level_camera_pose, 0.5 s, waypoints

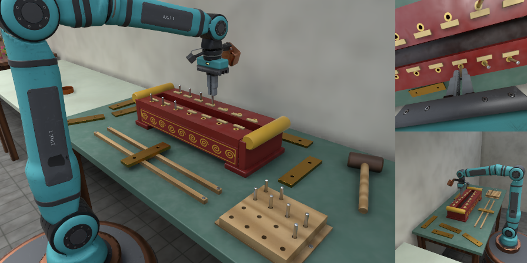R 43 358 1071, 0 100 0, -69 0 72, 7. Camera 1280, -1 43 90, 100 3 0
R511590518500600500431500572007

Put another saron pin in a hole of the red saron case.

R511598517500600500431500572000
